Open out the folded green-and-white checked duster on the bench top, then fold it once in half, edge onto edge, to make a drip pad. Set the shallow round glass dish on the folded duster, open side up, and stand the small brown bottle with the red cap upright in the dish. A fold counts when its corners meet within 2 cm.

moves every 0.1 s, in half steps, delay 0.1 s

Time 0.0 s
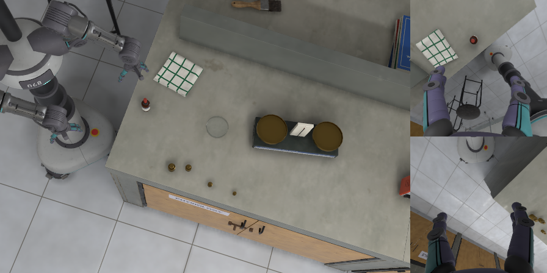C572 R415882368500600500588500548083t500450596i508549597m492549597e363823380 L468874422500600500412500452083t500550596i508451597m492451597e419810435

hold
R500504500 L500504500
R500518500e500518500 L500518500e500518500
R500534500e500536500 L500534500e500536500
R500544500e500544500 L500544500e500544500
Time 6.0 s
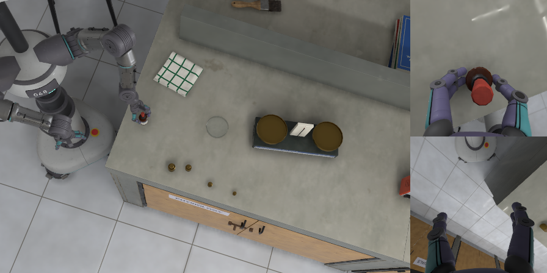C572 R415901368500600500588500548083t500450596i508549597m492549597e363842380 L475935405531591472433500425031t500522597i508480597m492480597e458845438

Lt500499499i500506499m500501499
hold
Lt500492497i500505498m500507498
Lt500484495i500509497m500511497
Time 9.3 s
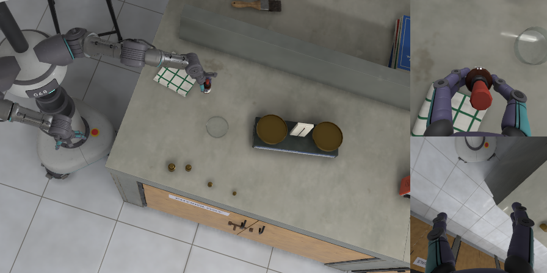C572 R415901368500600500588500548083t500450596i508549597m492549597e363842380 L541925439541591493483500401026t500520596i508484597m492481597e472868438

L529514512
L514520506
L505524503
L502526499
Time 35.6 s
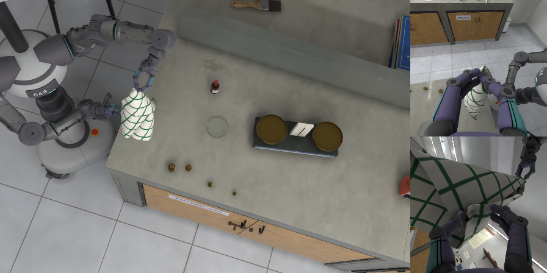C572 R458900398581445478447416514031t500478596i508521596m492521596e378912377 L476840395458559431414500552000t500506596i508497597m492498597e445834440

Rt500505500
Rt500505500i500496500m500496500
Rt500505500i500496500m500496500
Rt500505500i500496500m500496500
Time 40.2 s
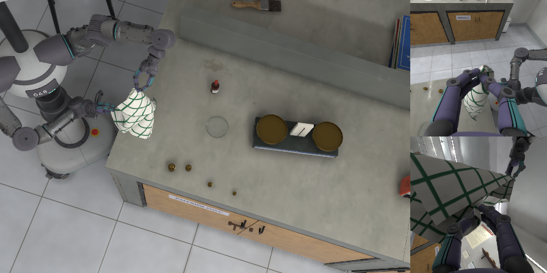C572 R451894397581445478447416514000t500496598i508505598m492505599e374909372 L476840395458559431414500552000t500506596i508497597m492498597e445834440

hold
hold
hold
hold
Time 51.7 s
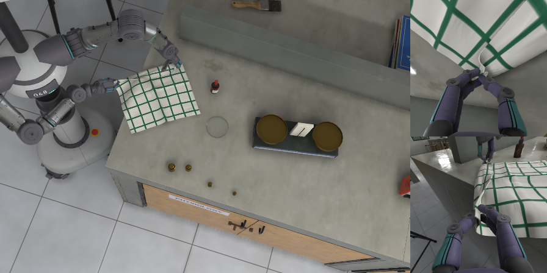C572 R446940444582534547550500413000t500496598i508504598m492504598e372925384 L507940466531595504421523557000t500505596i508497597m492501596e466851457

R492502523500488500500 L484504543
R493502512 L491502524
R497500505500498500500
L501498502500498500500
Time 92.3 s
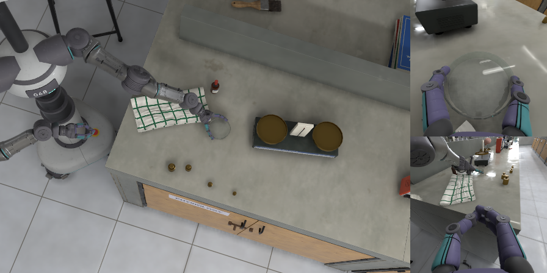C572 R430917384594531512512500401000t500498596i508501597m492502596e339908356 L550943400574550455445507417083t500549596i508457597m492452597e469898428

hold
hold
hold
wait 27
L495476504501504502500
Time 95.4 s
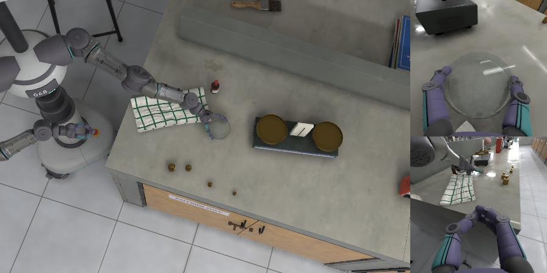C572 R430917384594531512512500401000t500498596i508501597m492502596e339908356 L550943399574550455445508417081t500548597i508459598m492452597e469898428

L486454508501510502500
R498498501 L467452514500512500500m500512503
Re500500500 L446464523498512501500t500485502i500503500m500514504e470442457
L426480531498512501500
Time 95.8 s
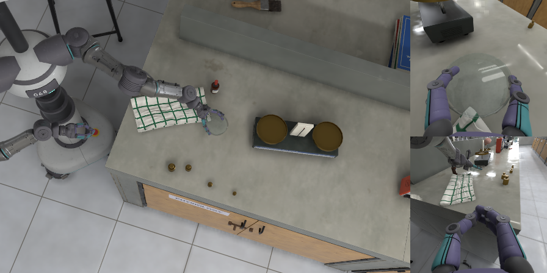C572 R430917384594531512512500401000t500498596i508501597m492502596e339908356 L545935402571550450439507421074t500546597i508469599m492451596e467888422

L409494538500512500500i500502500m500515504
L404500542502512499500t500485501i500503499m500516503
L404500542500512500500i500503499m500518503
L407502539500512500500
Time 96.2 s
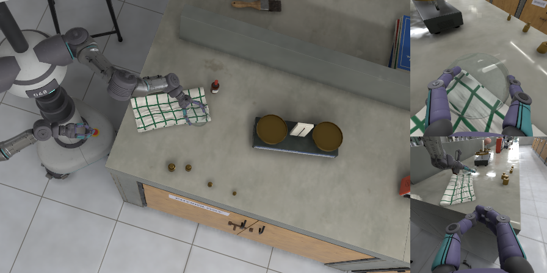C572 R430917384594531512512500401000t500498596i508501597m492502596e339908356 L522933411565550443431507428069t500543597i508472598m492453596e457877412

L412502535501512502500t500484500i500504499m500520502e481496485
L431508527501510502500
L452514521500506500500
L471524515m500522503
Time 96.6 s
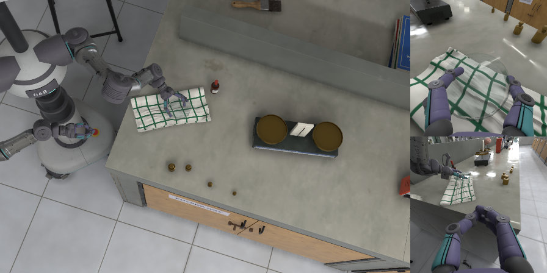C572 R430917384594531512512500401000t500498596i508501597m492502596e339908356 L507935417561550438426508433068t500543596i508476597m492452595e455877410

L484530509
L491532505
L494530502
L496518501e508506506
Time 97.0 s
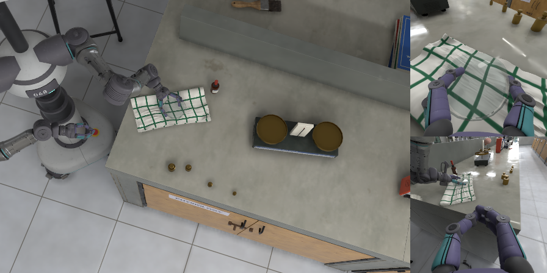C572 R430917384594531512512500401000t500498596i508501597m492502596e339908356 L504941418561550438426507433068t500543596i508476597m492452595e456881410

hold
L499502502501500502500
hold
L500502500
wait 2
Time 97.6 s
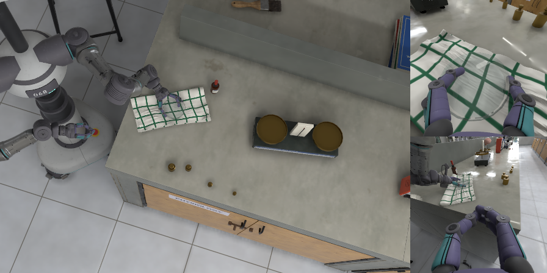C572 R430917384594531512512500401000t500498596i508501597m492502596e339908356 L504942418561550438426508433068t500543596i508476597m492451595e457881411

hold
hold
hold
hold
Lt500485501m500524504
hold
hold
hold
hold
Lm500525504
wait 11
Lm500526504
hold
hold
Lt500489501m500519504
Lt500496501m500506502
Lt500500501m500499500
Lt500501500i500499500
Li500498500m500499500
hold
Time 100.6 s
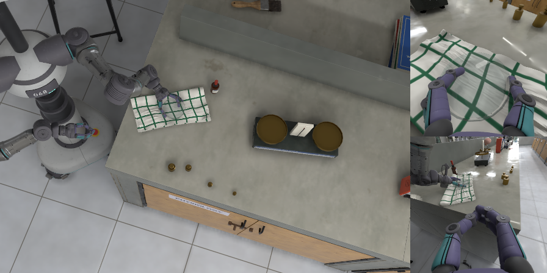C572 R430917384594531512512500401000t500498596i508501597m492502596e339908356 L504942418561550438426508433071t500545596i508476597m492449594e457882411

Lt500502500i500496500m500498501
Lt500505500i500491500m500496500
Lt500507499i500485500m500494498
Lt500508497i500481499m500492495
Lt500509495i500478496m500490492
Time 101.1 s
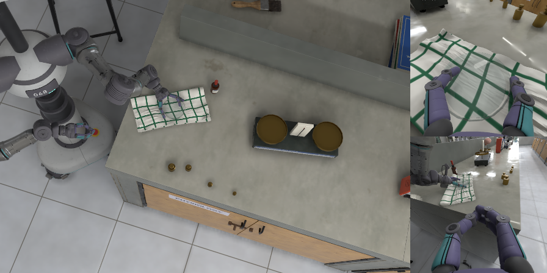C572 R430917384594531512512500401000t500498596i508501597m492502596e339908356 L504942418561550438426507433083t500551595i508465598m492443593e457882411

Lt500510494i500480494m500488491
Lt500508495i500485494m500493494
Lt500504497i500492495m500498498
Lt500500499m500502501
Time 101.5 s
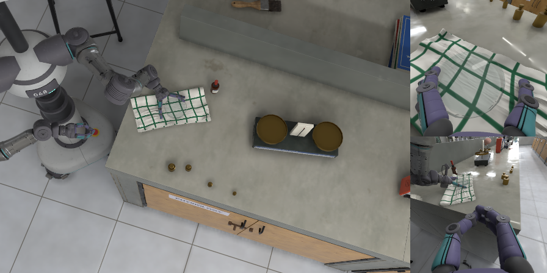C572 R430917384594531512512500401000t500498596i508501597m492502596e339908356 L504942418561550438426507433083t500560590i508444593m492433585e457882411

Lt500499501m500502502
Lm500502502
Li500499500m500503502
Lm500503502
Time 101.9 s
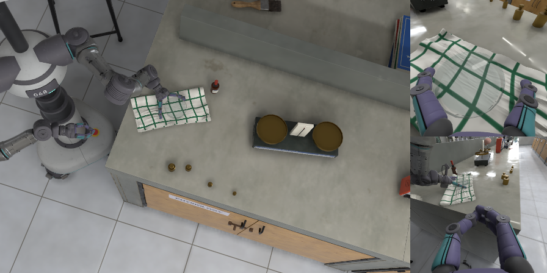C572 R430917384594531512512500401000t500498596i508501597m492502596e339908356 L504942418561550438426507433083t500561590i508441590m492436588e457882411

Lm500503502
Lm500503502
hold
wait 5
L499478502
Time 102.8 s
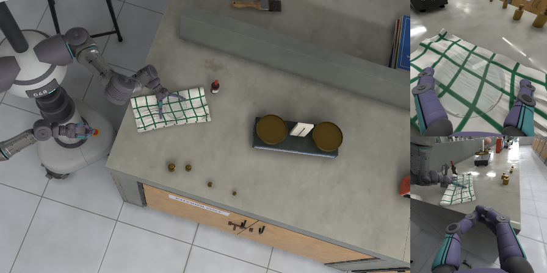C572 R430917384594531512512500401000t500498596i508501597m492502596e339908356 L504942418561550438426507433083t500560590i508440591m492440590e457882411

L499458504
L502452506
L505454509500498500500
L515464516502490506500
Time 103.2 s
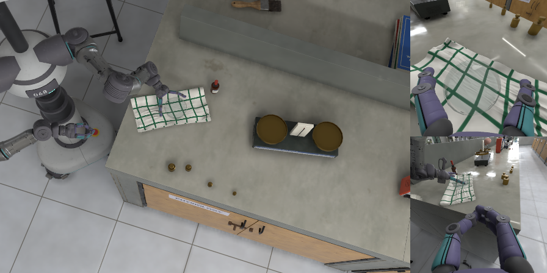C572 R430917384594531512512500401000t500498596i508501597m492502596e339908356 L504935419560550438426507433083t500560590i508440591m492440590e456876411

L527474521504480511500
L537482526504474513500
L543486531504470513500
L545488532505470515500
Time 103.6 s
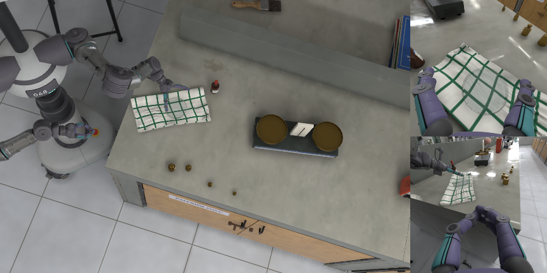C572 R430917384594531512512500401000t500498596i508501597m492502596e339908356 L510929423564556447435504424083t500560590i508440591m492440590e455869413

L545490532505470515500e508488512
L545490532505470515500e510492514
L545488532505472515500
L545488532505472515500
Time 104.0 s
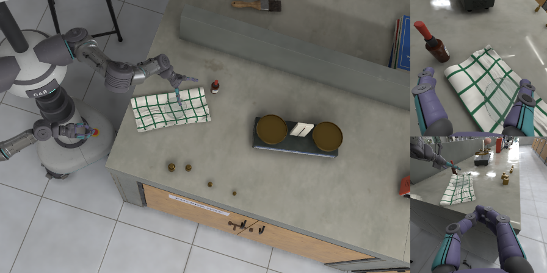C572 R430917384594531512512500401000t500498596i508501597m492502596e339908356 L520927431567565465454500411083t500560590i508440591m492440590e457866416

L545490532505470515500
L543490531505470515500
L542490529505472515500
L537490524504476511500
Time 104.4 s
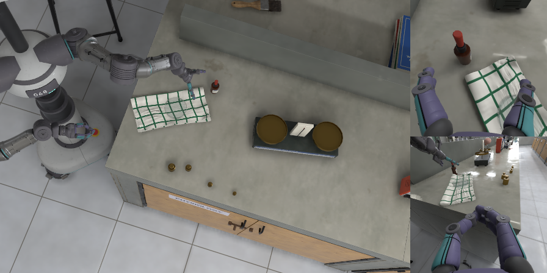C572 R430917384594531512512500401000t500498596i508501597m492502596e339908356 L530925438565574482475499403083t500560590i508440591m492440590e461863422

L527492521504482507500
L514496512503490503500
L503498503501496502500
hold
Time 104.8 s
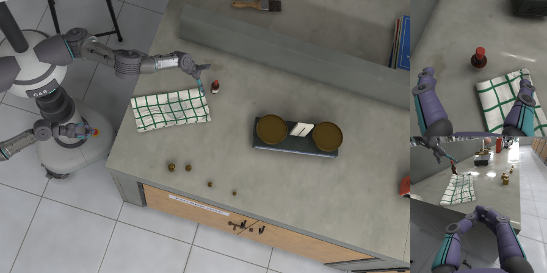C572 R430917384594531512512500401000t500498596i508501597m492502596e339908356 L536923443562578493488501401083t500560590i508440591m492440590e464864426

hold
hold
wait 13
L510512497t500494503i500504502m500504502
L520526496t500491506i500508505m500507505
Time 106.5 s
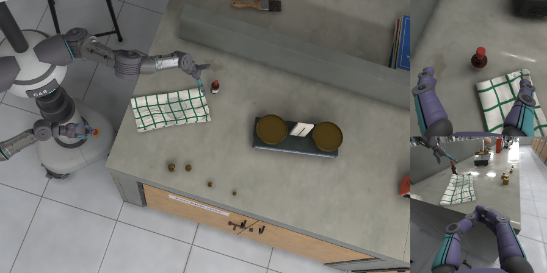C572 R430917384594531512512500401000t500498596i508501597m492502596e339908356 L536923442561579493489500401083t500560590i508440591m492440590e465865426

L522530497t500488506i500511506m500510506
L522530497t500488504i500512505m500511505
L520530498t500488501i500512502m500512503
L520528498t500492500i500510501m500511501
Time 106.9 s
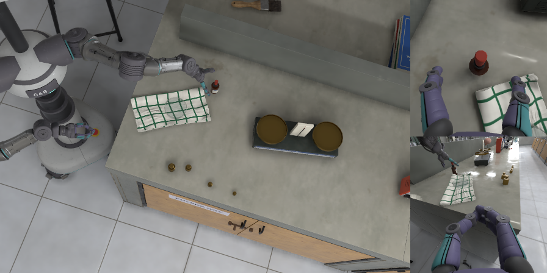C572 R430917384594531512512500401000t500498596i508501597m492502596e339908356 L541929442561579493489500401083t500549596i508450596m492449596e468870428

L520526498t500497499i500510500m500510500
L518524499t500498500i500505500m500505500
L512514498t500498500i500504500m500505500
L504504499t500499500i500502500
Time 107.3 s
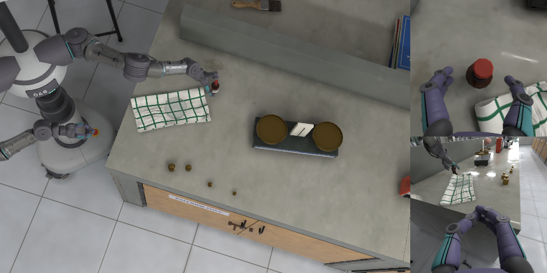C572 R430917384594531512512500401000t500498596i508501597m492502596e339908356 L545935441561579493489500401069t500541596i508462597m492461597e471877430

Lt500499500
Lt500497500
Lt500499500i500502500m500502500
Li500501500m500501500
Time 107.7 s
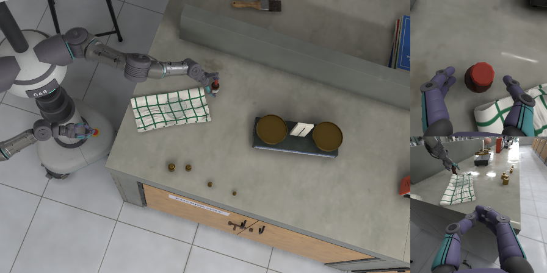C572 R430917384594531512512500401000t500498596i508501597m492502596e339908356 L546936441561579493489500401064t500539596i508464597m492464597e471878431

Lt500498500i500504500m500504500
Lt500495500i500505500m500505500
Li500505500m500505500
Lt500496500i500505500m500505500
Lt500497500i500505500m500505500
Lt500497500i500505500m500505500
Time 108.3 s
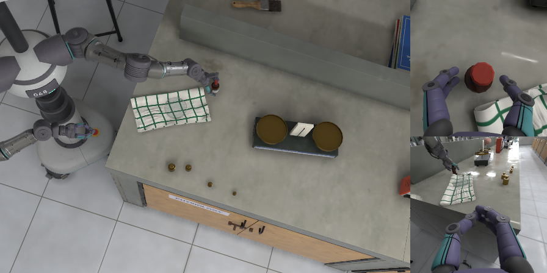C572 R430917384594531512512500401000t500498596i508501597m492502596e339908356 L546936441561579493489500401052t500534596i508470597m492470597e471878431

Lt500497500i500505500m500505500
Lt500496500i500505500m500505500
Lt500496500i500505500m500505500
Lt500496500i500505500m500505500
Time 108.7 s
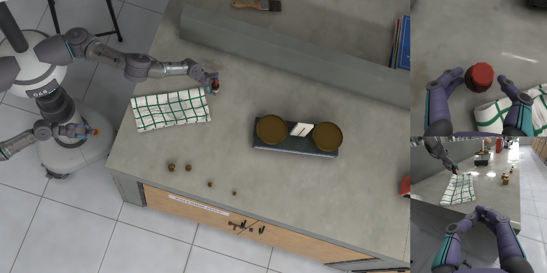C572 R430917384594531512512500401000t500498596i508501597m492502596e339908356 L546936441561579493489500401043t500530596i508476597m492476597e471878431

Lt500496500i500505500m500505500
Lt500495500i500505500m500505500
Lt500495500i500505500m500505500
Lt500495500i500505500m500505500
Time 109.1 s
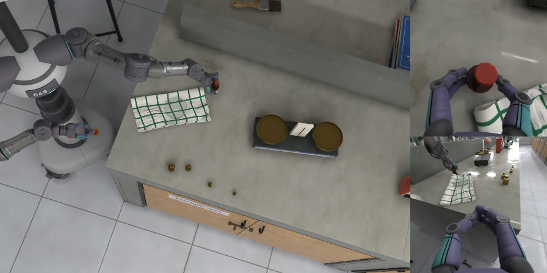C572 R430917384594531512512500401000t500498596i508501597m492502596e339908356 L546936441561579493489500401033t500525596i508481597m492481597e471878431

Lt500497500i500505500m500503500
Lt500500499i500505500m500500499
Lt500495499i500503499m500504499
Lt500488497i500507498m500509498
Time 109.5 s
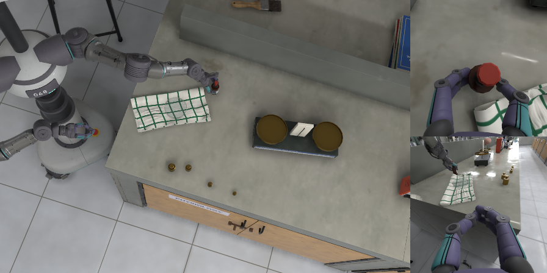C572 R430917384594531512512500401000t500498596i508501597m492502596e339908356 L546936441561579493489500401030t500525596i508485597m492483597e471878431

Lt500481495i500510496m500513496
Lt500481495i500512496m500513496
Lt500482494i500513495m500514495
hold
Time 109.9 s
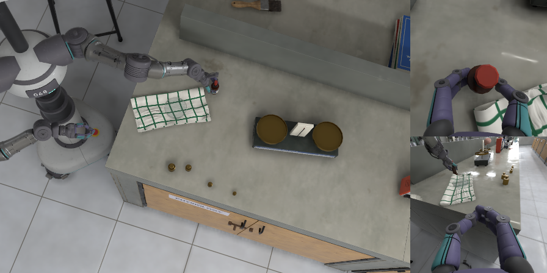C572 R430917384594531512512500401000t500498596i508501597m492502596e339908356 L546936441561579493489500401027t500522596i508485597m492483597e471878431

hold
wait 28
L500496500
L498472501e496488493
L493448498500502500500e488470487
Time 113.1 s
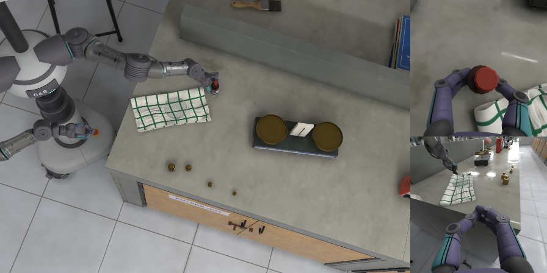C572 R430917384594531512512500401000t500498596i508501597m492502596e339908356 L546935441561579493489500401027t500522596i508485597m492483597e471878431

L472448483500506500500
L447458470500512500500
L428474463500514500500e453440464
L418492458500516500500e448452461
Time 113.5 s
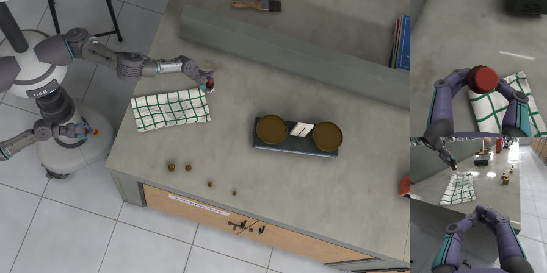C572 R430917384594531512512500401000t500498596i508501597m492502596e339908356 L538925437561579489482500402027t500522596i508485597m492483597e466867426

L415500455500518500500e446464460
L416500457500518500500e443474459
L421498459501516502500t500483495m500515494e444482461
L428498461501514502500
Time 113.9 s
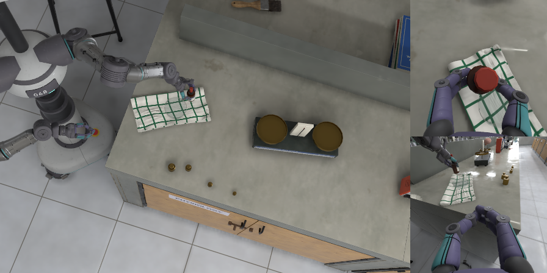C572 R430917384594531512512500401000t500498596i508501597m492502596e339908356 L517924425559579481468500405027t500522596i508485597m492483597e451858415

L443506469500512500500
L460512479500510500500
L476518489
L486522494
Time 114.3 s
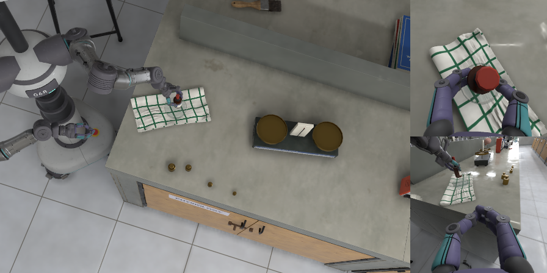C572 R430917384594531512512500401000t500498596i508501597m492502596e339908357 L507927420557579477462501408027t500522596i508485596m492484596e444859410

L495526497
L500528500
L500526500
L500524500
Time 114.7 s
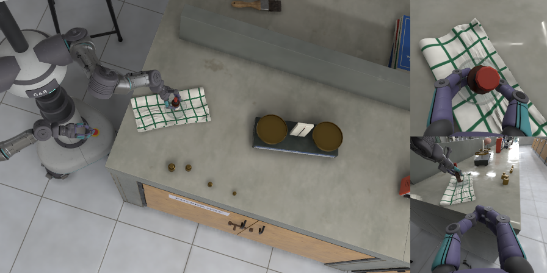C572 R430917384594531512512500401000t500498596i508501597m492502596e339908356 L507933420557579477462501408027t500522596i508485596m492484596e445864408

L498516501
hold
L500500500
hold
hold
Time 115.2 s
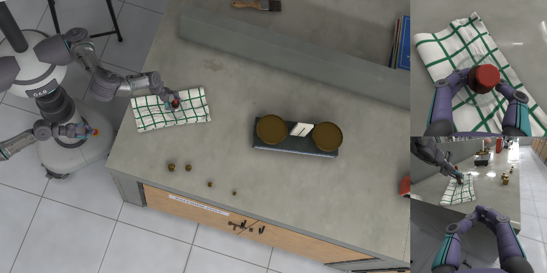C572 R430917384594531512512500401000t500498596i508501597m492502596e339908356 L506935420557579477462500408026t500522596i508485596m492484596e446865407

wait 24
Lt500488497i500508497m500510497
Lt500497500i500502500m500502500
Lt500501500i500499500m500499500
hold
Lt500501500i500499500m500499500
Li500499500m500499500
Lt500503500i500496500m500496500
Lt500508500i500490500m500491500
Lt500510500i500486500m500488500
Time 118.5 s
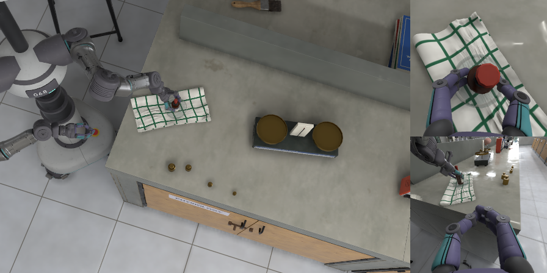C572 R430917384594531512512500401000t500498596i508501597m492502596e339908356 L507935420557579477462501408034t500526596i508482597m492480596e446865407

Lt500511500i500485500m500487500
Lt500511500i500486500m500487500
Li500490500m500490500
Lt500504500m500493500
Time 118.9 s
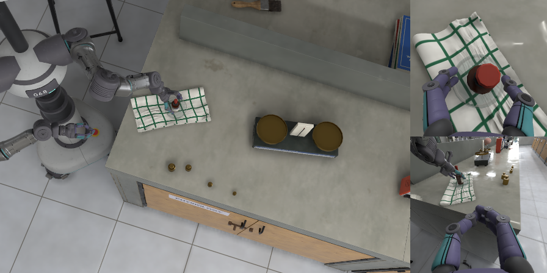C572 R430917384594531512512500401000t500498596i508501597m492502596e339908356 L507935420557579477462501408065t500540596i508464597m492464597e446865407

Lt500501500
Lt500499500
Li500499500
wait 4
L497494503
L487478506
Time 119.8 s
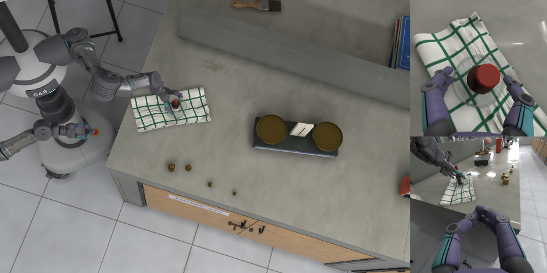C572 R430917384594531512512500401000t500498596i508501597m492502596e339908356 L506935420557579477462500408068t500540596i508461597m492461597e445865407

L478464511
L479458513
L486452515501498502500
L493444519502492508500
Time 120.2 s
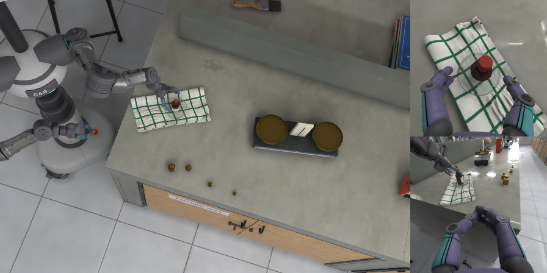C572 R430917384594531512512500401000t500498596i508501597m492502596e339908356 L503927422557579477462500407068t500540596i508461597m492461597e441856409

L501434525502488512500e485436540
L509424531504484513500e484440545
L512422532504484513500e483456534
L510436526503486510500e486478517
